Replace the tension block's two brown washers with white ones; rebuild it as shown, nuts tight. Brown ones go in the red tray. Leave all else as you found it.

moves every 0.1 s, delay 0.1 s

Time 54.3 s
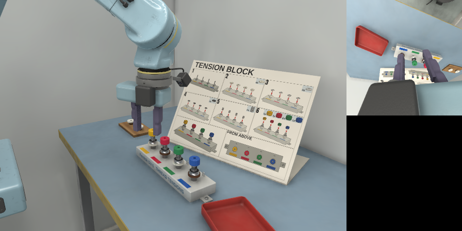C520 R495559387500600500415500552036e424468400

R522518520499551500500e522515519
R522518520499552500500
R521518520500552499500
R522518520500552499500
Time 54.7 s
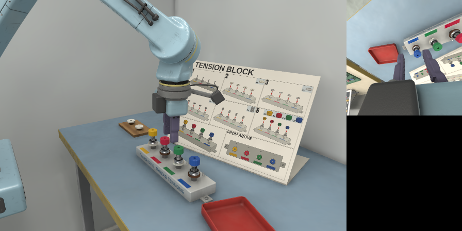C520 R504567396499600500475500597036e434475409

R522519521499553500500
R518519517499547500500
R509519511500535500500e513521531
R503518505500526499500e511524540
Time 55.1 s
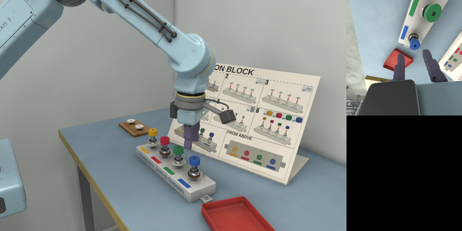C520 R512575404499600500546501589036e443484422

R502515504500519499500e509524538
R501511502500512499500e506517525
R499508499499506500500e503509512
R499504500e501503504
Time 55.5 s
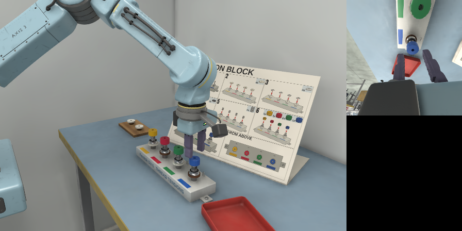C520 R513581405500600500566500575036e447494436

R500501500500500500500e500501501
hold
hold
hold
R500507501e503507505
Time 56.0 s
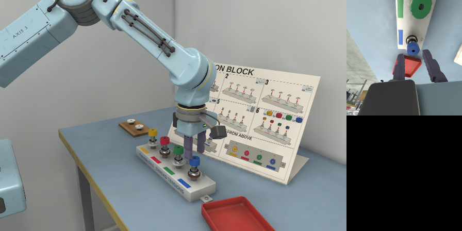C520 R513582405500600500567500574036e447494437

R501514502e506514510
R503514503e507515511
R503510503e505511508
R502505502e503506504
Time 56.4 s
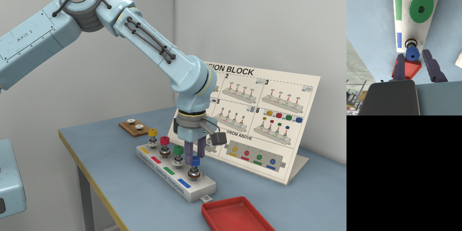C520 R513586406500600500567500574036e449499440

Re501503502
hold
R500500500500500500464
hold
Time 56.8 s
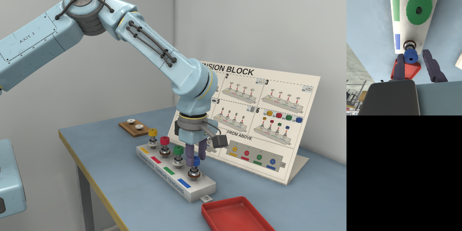C520 R514587407500600500567500574036e450501442

hold
hold
hold
hold
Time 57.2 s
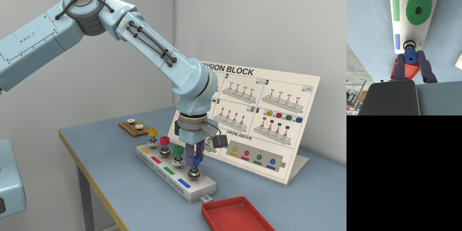C520 R514587407500600500567500574025e450501442

hold
hold
R501500499500488500500e501502502
R502500499500473500500
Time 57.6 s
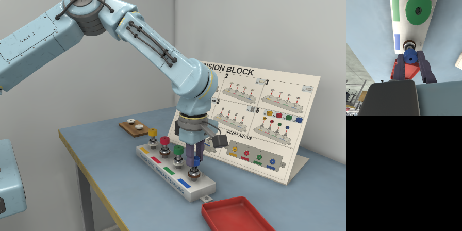C520 R514587407500600500567500574025e450501442

R504500498500459500500
R505500498501447500500
R506500499501442500500
R505500501501442501500
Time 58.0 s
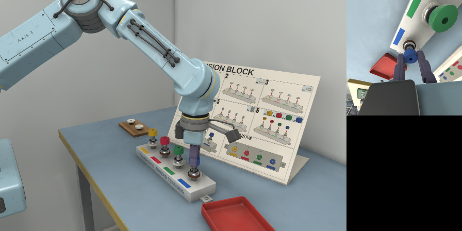C520 R516587406500600499515500599025e451498436

R505500502501442501500
R505500503501442501500
R504500504501442501500
R503500505501442501500
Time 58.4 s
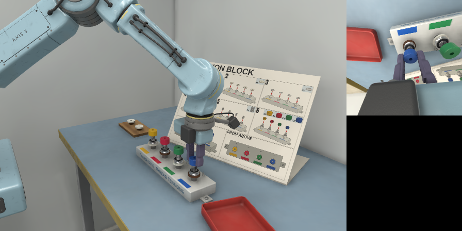C520 R518587407501600499434501575025e451495427

R502500506501442501500
R501500506501441501500
R499500506501442501500
R498500506501442501500
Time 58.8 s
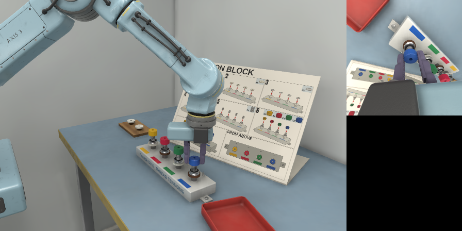C520 R519587409501600500400501497025e451492419

R497500505501442501500
R496500505500443501500
R495500504500442501500
R494500503500442501500
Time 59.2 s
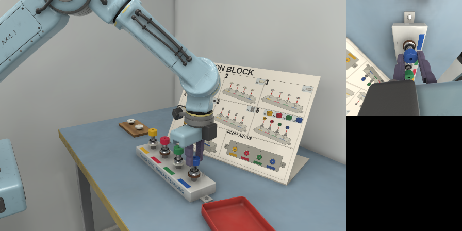C520 R518587412501600500438500421025e450490411

R494500502500441501500
R494500501500442501500
R494500499501442500500
R495500498501442500500e498501476
